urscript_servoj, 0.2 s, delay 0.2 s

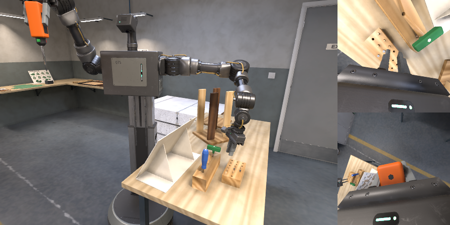R joints 148 6 -126 60 -74 48 128, 614 -142 736, 42 12 -90, 27 -96 0, 42. L joints 84 87 -115 95 -58 7 -157, 316 596 141, -1 -17 -98, -96 -27 6, 21. Torso joints 880. Base. Camera 1230 387 636, -95 -12 -30, -13 99 1
servoj([2.5847, 0.0987, -2.1941, 1.0425, -1.2862, 0.8427, 2.2344]) # right
rq_move(158) # right
servoj([1.4613, 1.5120, -2.0125, 1.6538, -1.0129, 0.1245, -2.7317]) # left
rq_move(207) # left
set_torso([0.880])
set_base([0.000, 0.000, 0.0000])

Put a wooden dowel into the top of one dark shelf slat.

servoj([2.5869, 0.0994, -2.1936, 1.0440, -1.2875, 0.8433, 2.2343]) # right
rq_move(181) # right
servoj([1.3369, 1.4560, -2.0690, 1.5873, -0.8367, -0.0230, -2.6861]) # left
set_base([0.000, 0.000, 0.0001])
